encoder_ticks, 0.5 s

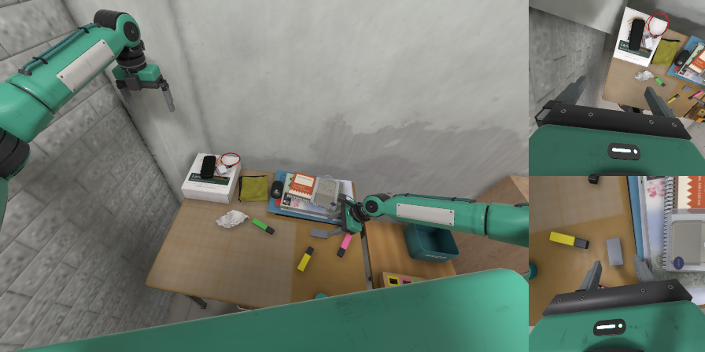R joints 44 63 -88 94 95 -31 -57, 480 -329 78, 16 48 -86, 95 -31 0, 59. L joints 87 26 -75 56 79 -100 18, 772 246 474, 1 1 -100, -20 -98 -1, 110. Torso joints 813. Base. Head -8 50. Camera 132 -12 859, 63 -9 -77, -15 -99 0
2544,2767,1046,3113,3126,1699,1395,59,3042,2342,1198,2691,2950,908,2248,110,813,0,0,2048,1953,2621

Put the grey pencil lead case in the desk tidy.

2533,2754,1045,3101,3119,1712,1402,59,3042,2342,1198,2690,2950,908,2247,110,813,0,0,2048,1953,2621
